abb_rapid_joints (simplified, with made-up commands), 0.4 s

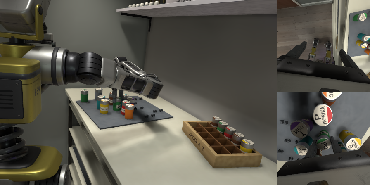R joints 52 60 -45 99 -107 103 162, 442 -350 70, 1 0 -100, -74 67 -1, 42. L joints 117 20 -91 93 -64 97 -106, 402 37 272, 0 0 -100, 0 -100 0, 110. Torso joints 393. Base. Camera -685 -275 444, 95 -16 -27, -14 -99 10
T_ROB_R: MoveAbsJ [52.4,59.9,-45.5,98.7,-106.7,102.7,161.7], v10, fine, tool0;
T_ROB_R: g_MoveTo 42.3;
T_ROB_L: MoveAbsJ [117.0,20.1,-91.0,92.5,-64.2,97.0,-106.2], v10, fine, tool0;
T_ROB_L: g_MoveTo 110.0;
Set_torso [393.0];
Set_base [0.0,0.0,0.0];

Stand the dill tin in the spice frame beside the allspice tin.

T_ROB_R: MoveAbsJ [58.6,59.5,-44.8,98.6,-103.6,109.1,162.6], v150, fine, tool0;
T_ROB_R: g_MoveTo 36.3;
T_ROB_L: MoveAbsJ [117.0,20.2,-90.9,92.6,-64.2,97.0,-106.1], v10, fine, tool0;
